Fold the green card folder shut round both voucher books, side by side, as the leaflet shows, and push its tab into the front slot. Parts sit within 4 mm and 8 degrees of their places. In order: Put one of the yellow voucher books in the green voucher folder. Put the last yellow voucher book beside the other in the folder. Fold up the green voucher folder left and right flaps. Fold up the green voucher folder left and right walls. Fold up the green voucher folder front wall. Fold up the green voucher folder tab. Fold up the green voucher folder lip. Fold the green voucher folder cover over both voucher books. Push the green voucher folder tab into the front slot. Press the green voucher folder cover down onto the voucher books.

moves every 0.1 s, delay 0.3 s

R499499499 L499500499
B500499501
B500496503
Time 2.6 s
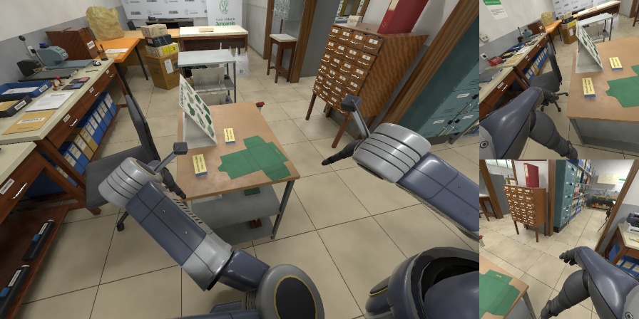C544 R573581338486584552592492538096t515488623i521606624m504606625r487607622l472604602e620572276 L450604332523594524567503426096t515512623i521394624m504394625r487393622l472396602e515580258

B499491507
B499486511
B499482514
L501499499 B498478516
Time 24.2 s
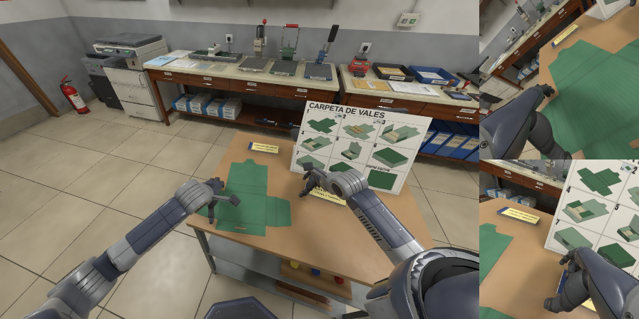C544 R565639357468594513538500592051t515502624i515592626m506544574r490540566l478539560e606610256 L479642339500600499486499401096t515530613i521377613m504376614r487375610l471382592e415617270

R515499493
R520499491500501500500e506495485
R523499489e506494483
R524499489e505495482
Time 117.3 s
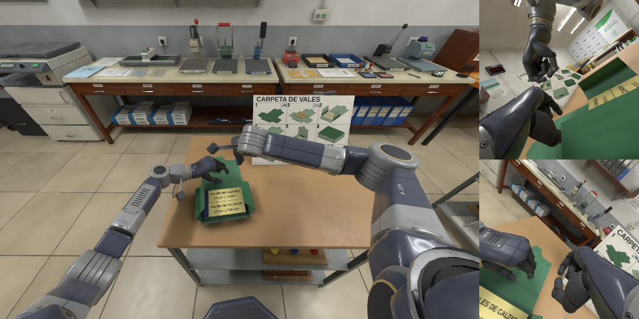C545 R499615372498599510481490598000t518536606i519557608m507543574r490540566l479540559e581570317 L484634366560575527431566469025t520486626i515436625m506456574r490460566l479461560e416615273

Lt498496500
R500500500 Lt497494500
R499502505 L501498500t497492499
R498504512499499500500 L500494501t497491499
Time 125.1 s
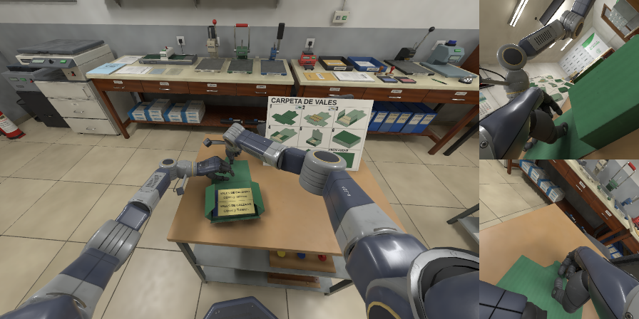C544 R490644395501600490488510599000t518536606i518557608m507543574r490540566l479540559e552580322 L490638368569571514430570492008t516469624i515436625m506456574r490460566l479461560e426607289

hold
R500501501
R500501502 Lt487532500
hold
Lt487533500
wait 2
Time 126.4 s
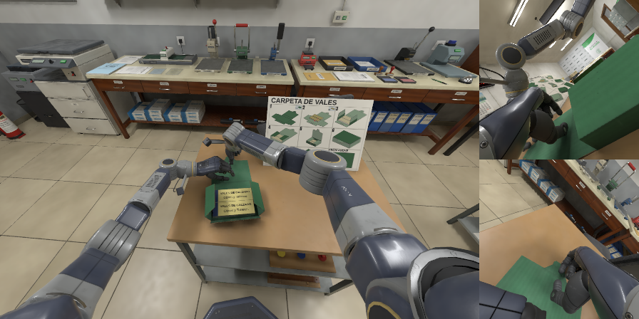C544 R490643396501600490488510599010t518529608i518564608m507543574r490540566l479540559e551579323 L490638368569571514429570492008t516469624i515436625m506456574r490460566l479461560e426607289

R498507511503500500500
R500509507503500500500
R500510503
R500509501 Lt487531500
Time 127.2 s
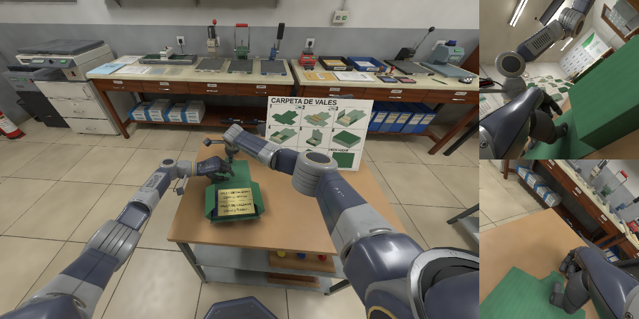C544 R489645402500600497488503599011t518528606i518566608m507543574r490540566l479540559e547581322 L490638368569571514429570492008t515469623i515436625m506456574r490460566l479461560e426607289

hold
R501506499
R501506498 Lt488531500
R501506496t500499502
R502506494
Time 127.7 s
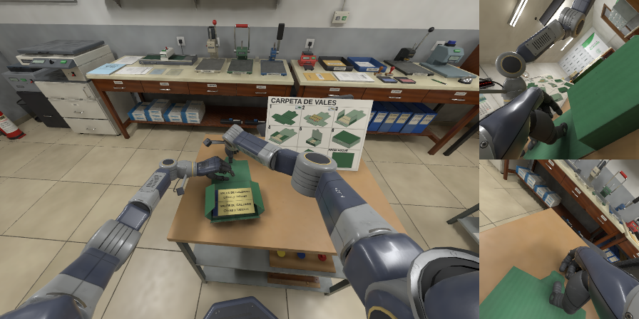C544 R489646403500600497488503599011t518529606i518566607m507543574r490540566l479540559e546581322 L490638368569571514429570492008t515469623i515436625m506456574r490460566l479461560e426607289

R502506493
R501506493t499496502i499500501
R501506493
R501507493t500495502
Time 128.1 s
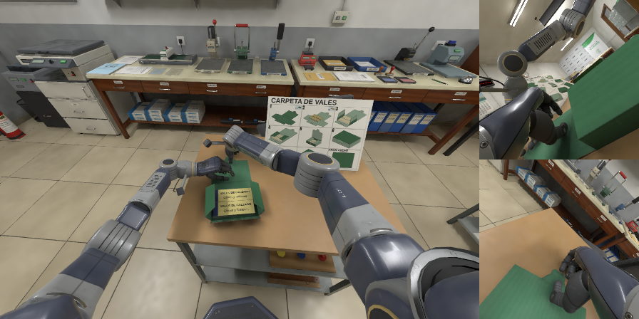C544 R489646401500600497488503599009t518531605i518566607m507543574r490540566l479540559e549581322 L490638368569571514429570492008t515469623i515436625m506456574r490460566l479461560e426607289

R502507494t500496502
R502507494t501500500i500497499 Lt489532500
Rt501505498i501493497m500500498r500500498l500500499
Rt501509497i502489496m500500497r500500497l500500497
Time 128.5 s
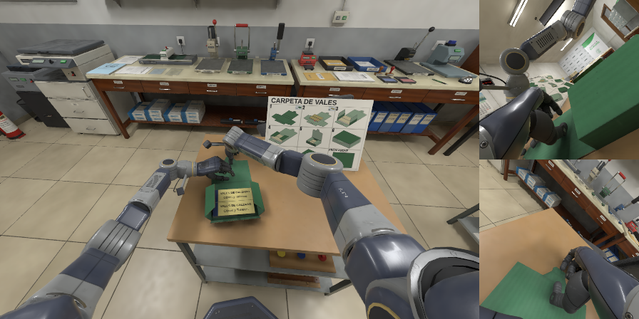C544 R489645400500600498488502599014t517528607i517570608m507543574r490540566l479540559e551581322 L490638368569571514429570492008t515469623i515436625m506456574r490460566l479461560e426607289

Rt501512495i503484494m500500497
Rt501511495i503482493m500500497r500500497l501501498 Lt488531501
Rm500500497r500500497l501501498
Rt500503500i502484494m500500497r500500497l501501498 Lt488530501
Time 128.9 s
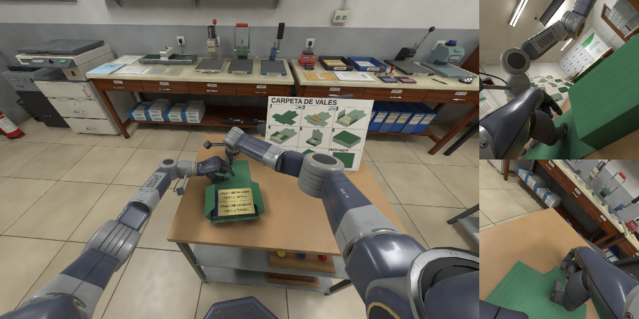C544 R490646399500600498488502599003t518538602i518569607m507543571r490540563l478540556e551581322 L490638368569571514429570492008t516469622i515436625m506456574r490460566l479461560e426607288

Rt500498502i502487496m500500497r500500497l500500498 Lt487530501
Rt499485506i500498501m500500506r500500502l500499502
Ri500498501 Lt487529501
Ri500497501
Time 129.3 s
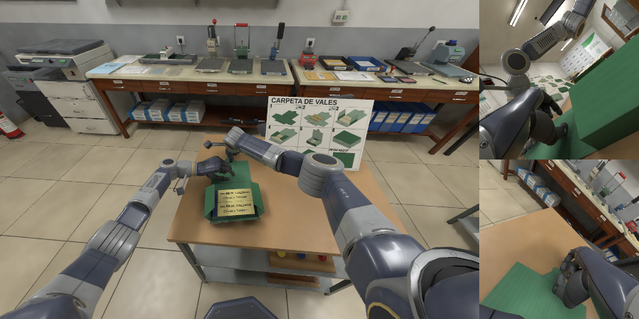C544 R490646399500600498488502599000t519543602i517568607m507543567r490540560l479541554e551581321 L490638368569571514429570492008t516469623i515436625m506456574r490460566l479461560e426607288

R500506496i500495501r500500502l500500502 Lt488529501
R500506497i501493500r500500502 Lt488528501
R500504497i501492500l500500502
R500502496i501492499r500500502
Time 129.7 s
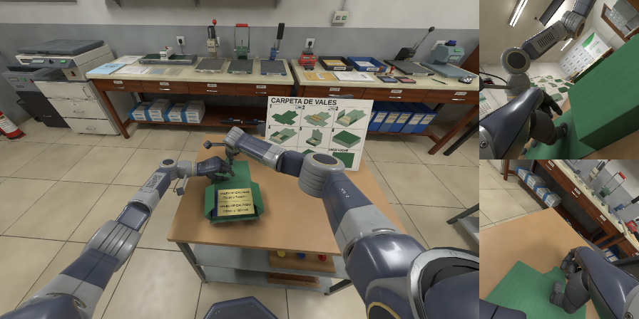C544 R490645399500600498488502599013t518529606i517570608m507543574r491540563l479540557e551581322 L490638368569571514429570492008t515469623i515436625m506456574r490460566l479461560e426607289

R500501496i501491499
R500501497i501490498l500499501 Lt489527501
R500500497i502490497
R500499496i502489496 Lt489527502
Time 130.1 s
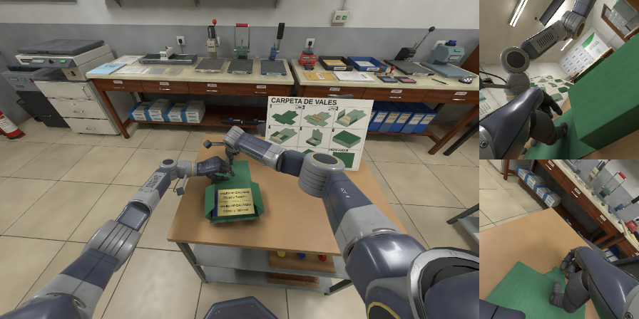C544 R490645399500600497488503599014t518528607i517570610m507543574r491540565l479540559e551581322 L490638368569571514429570492008t515469623i515436625m506456574r490460566l479461560e426607288

Ri502489495
R500500496i502488494 Lt489527502
Ri502488493 Lt490527502
Ri502488493
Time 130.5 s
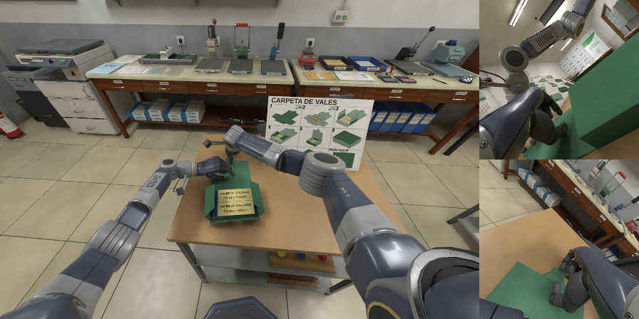C544 R490644399500600497488503599013t518528607i517569610m507543574r491540566l478539560e551581322 L490638368569571514429570492007t515468623i515436625m506456574r490460566l479461560e426607288

Ri502488493 Lt490528502
hold
hold
Ri499503503 Lt491528501
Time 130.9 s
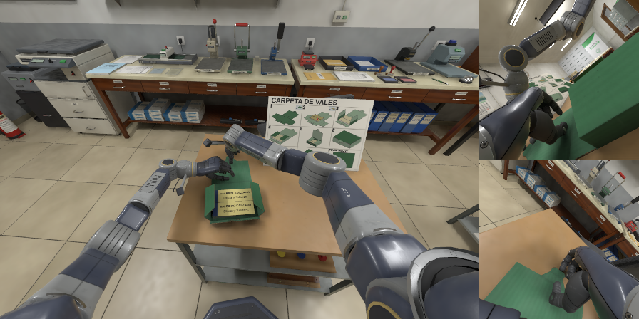C544 R490643399500600497488503599009t518528607i519560604m507543574r491540566l478539560e552580322 L490638368569571515429570492007t515468623i515436625m506456574r490460566l479461560e426607288

Rt500501500i499502505 Lt492529501
Rt500504500i499500504
Rt500505500i500497502 Lt492530501
Rt500505500
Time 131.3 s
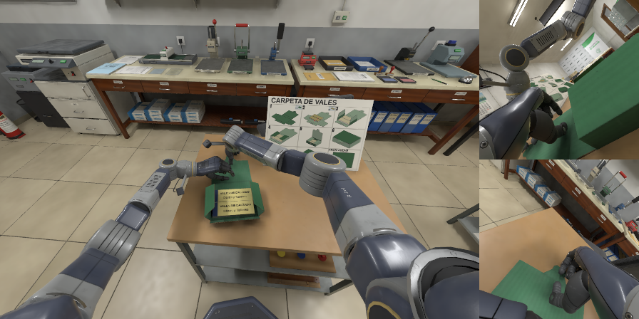C544 R490644398501600497488503599008t518529607i518560607m507543574r491540566l478539560e552581322 L490638368569571515429570492007t515468623i515436625m506456574r490460566l479461560e426607288

Rt500505500 Lt492530501
Lt492530501
Rt500503500
Rt500500499i500497499
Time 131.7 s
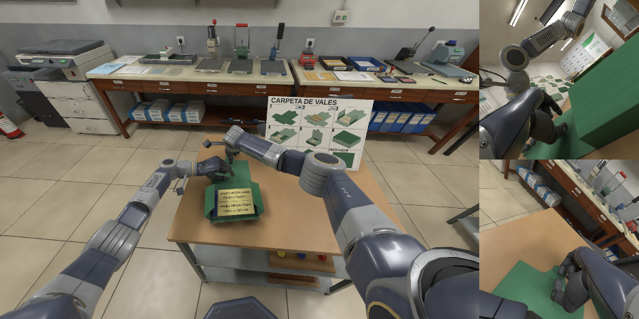C544 R490644398500600497488503599001t518535607i519557608m507543574r491540566l478539560e552581322 L490638368569571515429570492007t515468623i515436625m506456574r490460566l479461560e426607289

Rt500499500i500499500 Lt493530502
Rt500500499i500498499
R500500500t500501500i500501500
hold
R500499499e501496501
hold
R501499500
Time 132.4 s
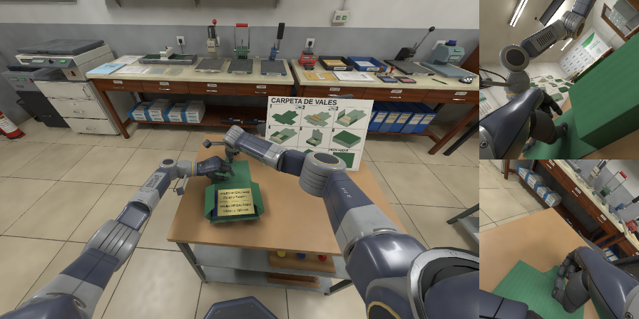C544 R490644398501600497488503599000t518537606i519556607m507543574r491540566l478539560e552581322 L490638368569571515429571492007t516468623i515436625m506456574r490460566l479461560e426607289

R501499500
hold
R500500499 Lt493531501
hold
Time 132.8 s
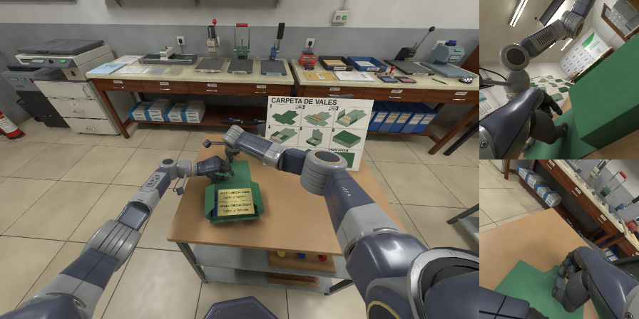C544 R490643398501600497488503599000t518537606i519556608m507543574r491540566l478539560e552580322 L490638368569571515429571492007t516468623i515436625m506456574r490460566l479461560e426607289

R501501499
hold
R500501499
hold
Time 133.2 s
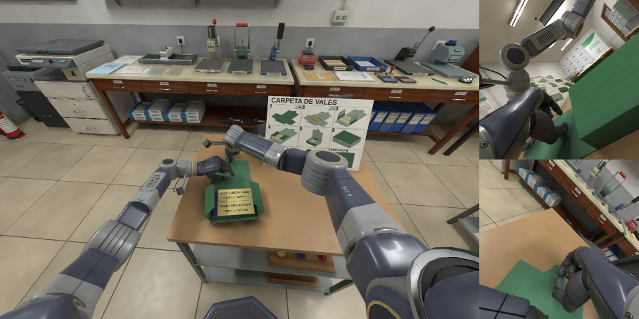C544 R490643397500600497488503599000t518537606i519556608m507543574r491540566l478539560e553580322 L490638368569571515430571492007t516468623i515436625m506456574r490460566l479461560e426607289

R500501499
hold
Lt493532501
hold
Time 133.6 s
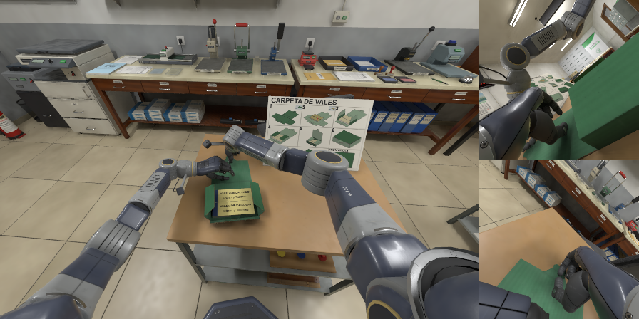C544 R490643397500600497488503599000t518537606i519556608m507543574r491540566l478539560e553580322 L490638368569571515430571492007t516468623i515436625m506456574r490460566l479461560e426607289

hold
R500499501t500493500i499507500
R500499503499500500500t500491500i499510500
R500498506498500500500i499508500
R499499508498500500500
R499501509
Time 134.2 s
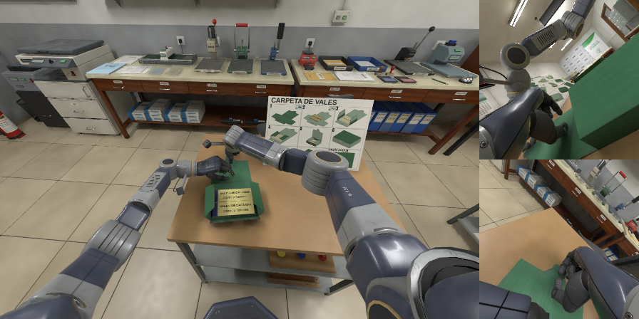C544 R490643398501600496488505599009t518530606i518564608m507543574r491540566l478539560e552580322 L490638368569571515429571492008t516469623i515436625m506456574r490460566l479461560e426607289

R499503508499500500500 Lt493533501
R500504505
R500505503
R500504501
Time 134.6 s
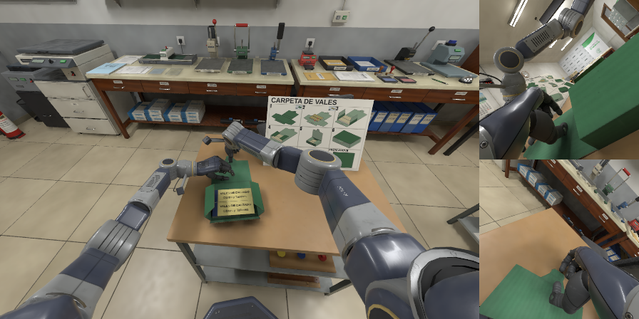C544 R489643401501600493488507599011t518528606i518566608m507543574r491540566l478539560e547579322 L490638368569571515430571492008t516469624i515436625m506456574r490460566l479461560e426607289

R500502499
R501501497
R501501497
R501500497
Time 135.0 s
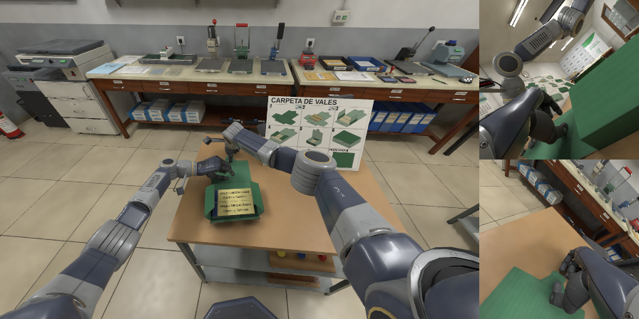C544 R489645401501600493488507599011t518528606i518566608m507543574r491540566l478539560e546580322 L490638368569571515430571492008t516469624i515436625m506456574r490460566l479461560e426607289

R501499496
R501499496
R501499495501500500500 Lt493533500
R501500495502500500500
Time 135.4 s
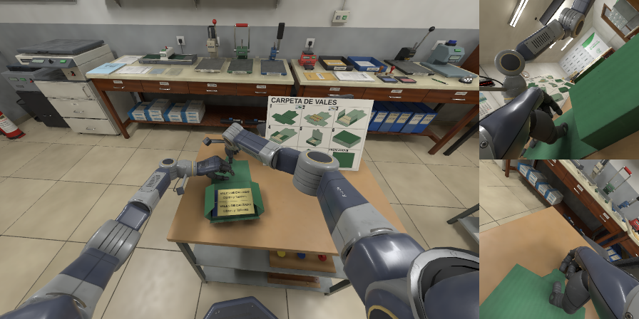C544 R489645400501600494488506599012t518528606i518566608m507543574r491540566l478539560e548580322 L490638368569571515430571492008t516469624i515436625m506456574r490460566l479461560e426607289

R501501495502500500500i500497500
R500502495
R501503496500500500500i500495499
hold
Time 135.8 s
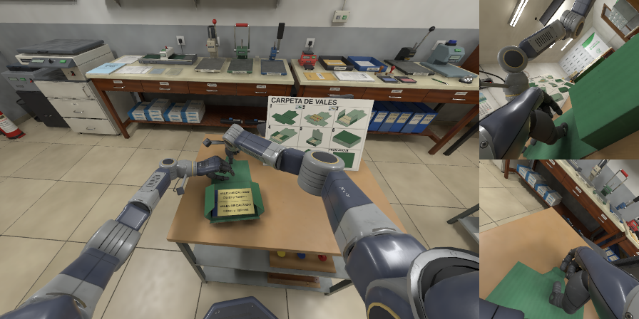C544 R490644398500600497488503599013t518528606i517569608m507543574r491540566l478539560e551580322 L490638368569571515430571492008t516469623i515436625m506456574r490460566l479461560e426607288

R501504497i501494499
Ri501494499 Lt493532501
Ri501493499
Lt493531501
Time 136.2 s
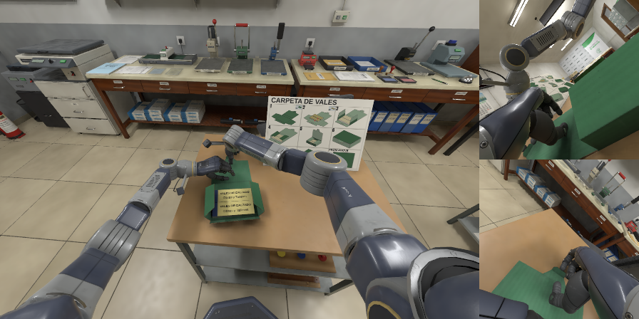C544 R490643398500600497488503599013t518528606i517569608m507543574r491540566l478539560e552580322 L490638368569571515430571492008t516469623i515436625m506456574r490460566l479461560e426607288

hold
hold
Ri500498500 Lt494530502
Ri500499500
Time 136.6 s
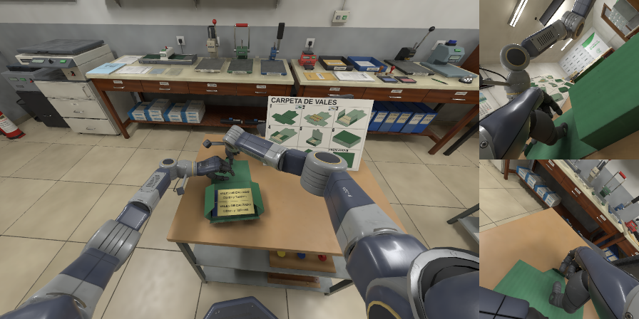C544 R490644398500600497488503599011t518528606i518564607m507543574r491540566l478539560e552580322 L490638368569571515430571492008t516469623i515436625m506456574r490460566l479461560e426607288

R500501499 Lt494529502
R500501498i500499500
R500501497i500499500
R500501497i500499500 Lt494528502
R500501496i500499500
Ri500499500
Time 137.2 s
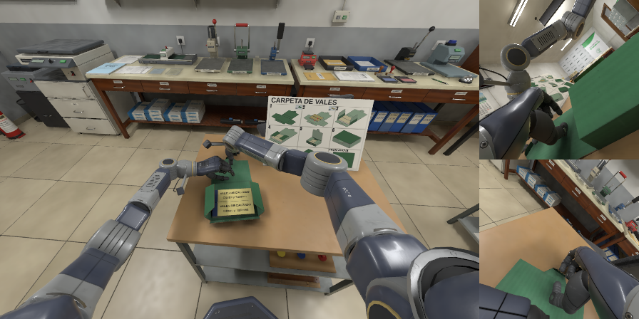C544 R490644397500600497488503599011t518528606i517565608m507543574r491540566l478539560e553580322 L490638368569571515429570492008t516469623i515436625m506456574r490460566l479461560e426607288

R500501497 Lt494527502
hold
Ri500498499
Lt494526503
